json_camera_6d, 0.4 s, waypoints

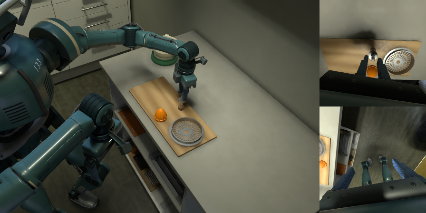R -147 146 794, -2 67 74, -45 65 -61, 110. L 97 -57 1172, -3 67 74, 34 70 -63, 26. Base. Camera 933, 2 -67 -74
{"right": {"position": [-0.147, 0.146, 0.794], "rotation": [0.894, 0.346, -0.285, -0.448, 0.655, -0.609], "gripper": 0.110}, "left": {"position": [0.097, -0.057, 1.172], "rotation": [0.941, -0.232, 0.247, 0.338, 0.701, -0.629], "gripper": 0.026}, "base": [0.000, 0.000, 0.000]}

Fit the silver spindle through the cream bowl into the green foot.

{"right": {"position": [-0.147, 0.146, 0.794], "rotation": [0.894, 0.346, -0.285, -0.448, 0.655, -0.609], "gripper": 0.110}, "left": {"position": [0.096, -0.039, 1.191], "rotation": [0.941, -0.232, 0.246, 0.337, 0.700, -0.630], "gripper": 0.026}, "base": [0.000, 0.000, 0.000]}
